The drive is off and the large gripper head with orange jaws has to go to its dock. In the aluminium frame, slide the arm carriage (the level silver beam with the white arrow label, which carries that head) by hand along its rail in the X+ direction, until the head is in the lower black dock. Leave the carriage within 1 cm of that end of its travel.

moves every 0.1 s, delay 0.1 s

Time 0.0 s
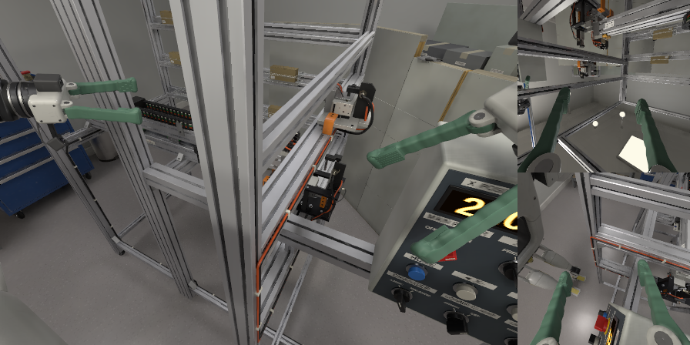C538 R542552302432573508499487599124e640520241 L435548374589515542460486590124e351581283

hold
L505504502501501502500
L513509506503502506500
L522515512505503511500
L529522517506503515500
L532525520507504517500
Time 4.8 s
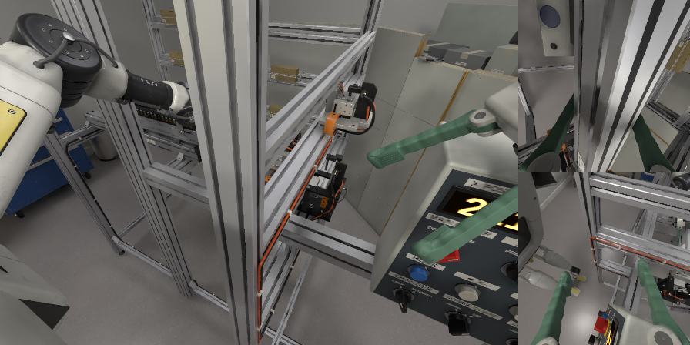C538 R542552302433573508498487599124e641520240 L493624436546577544536439570076e422524346

L543500477e511502501
L542500478e515501502
L536500481e514499501
L530500484
L525500487
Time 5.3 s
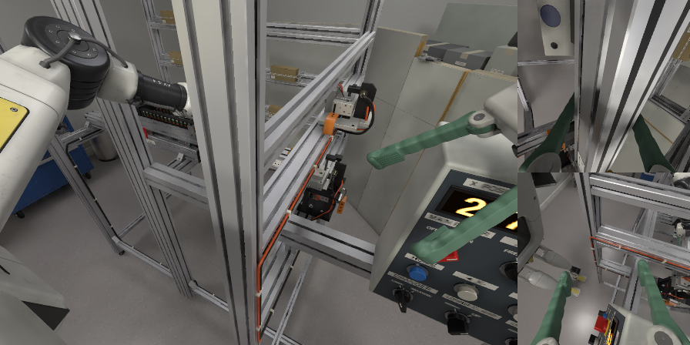C538 R542552302432573508498487599124e640520241 L504624430546577544536439571076e425524347

L522500488
L519500490
hold
hold
L510500495502500500540
L504500498502500500540
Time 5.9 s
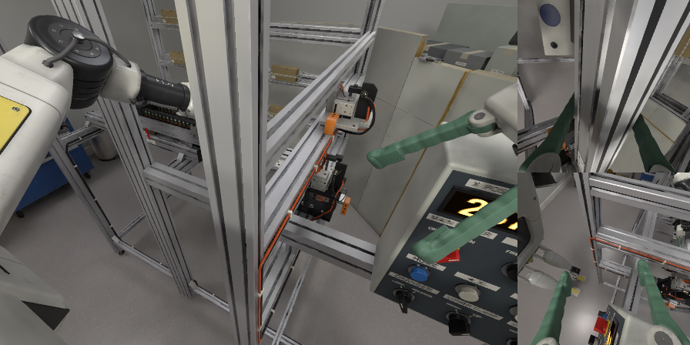C538 R542552302432573508498487599124e640520241 L505624429547577543536439571076e426524347

L500499499502499501540
L498496498502499501540
L493488493502499501540
L486478487502500501540
L480466480501500500539
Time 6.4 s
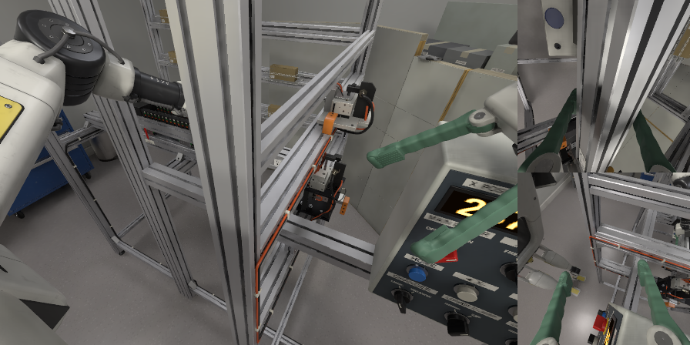C538 R542552302432573508498488599124e639519240 L502621426546577544536438570098e420520345

L475460474e462470485
L475463472e460474483
L475466472e461476481
L476468471e461479479
L476471468
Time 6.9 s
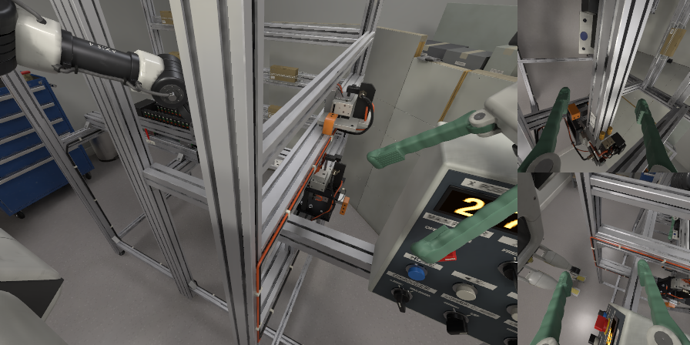C538 R542552302432573508498487599124e639520241 L489601412546576545535438570124e399507336

L478474468
L482480472
L487487479
L491493485
L495497492
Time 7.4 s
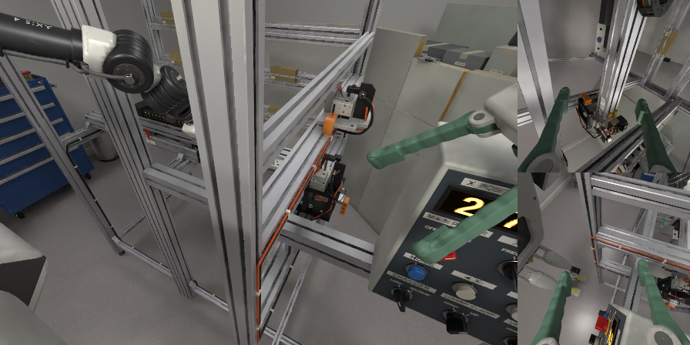C538 R542552302432573508498487599124e640520241 L481591399546576545535438570124e387503328

hold
hold
hold
hold
hold
hold
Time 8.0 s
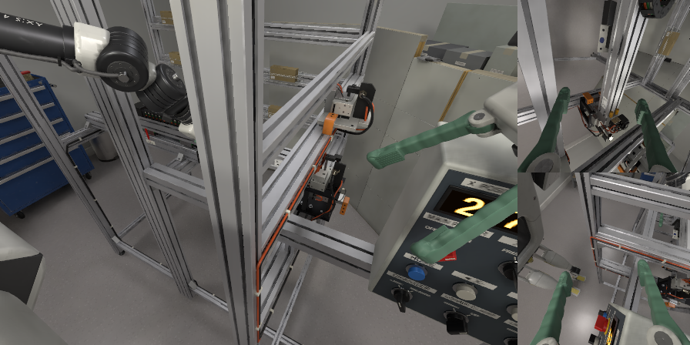C538 R542552302432573508499487599124e640520241 L480591398546577544536438570124e385502327

hold
hold
hold
hold
hold
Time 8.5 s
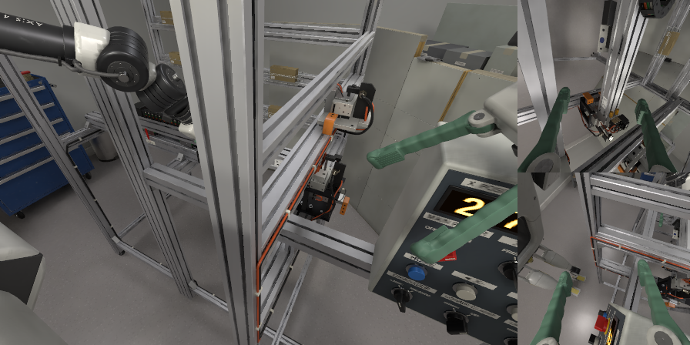C538 R542552302432573508498487599124e640520241 L480591398546577544536438570124e385502327

hold
hold
hold
hold
hold
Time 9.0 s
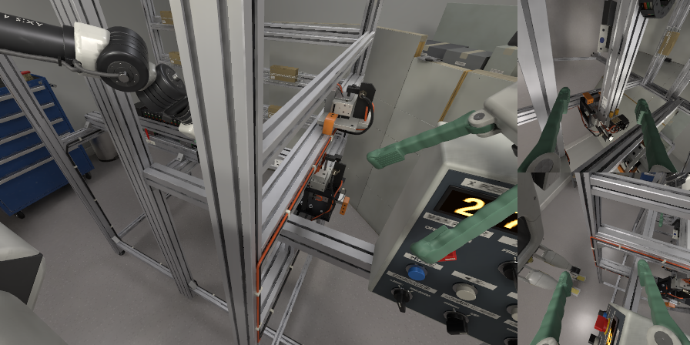C538 R542552302432573508498487599124e640520241 L480591398546577544536438570124e385502327

done
